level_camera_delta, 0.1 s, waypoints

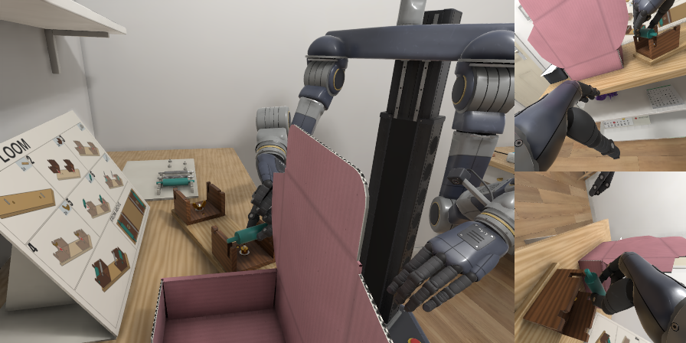R 7 293 496, -49 79 -37, 53 -6 -84, 9, tips 15 31 124, 15 64 125, 7 45 63, -10 43 56, -22 41 51. L 273 343 415, -35 93 10, 82 25 51, 96, tips 15 12 123, 21 -106 124, 4 -106 125, -13 -107 122, -28 -104 102. Base. Camera 391, 1 34 94, 100 -3 0

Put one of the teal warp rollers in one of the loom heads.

R498504502500500500491t502520492i503481493m500499501r500500500l500500501 L500499500500500500500 B500500500
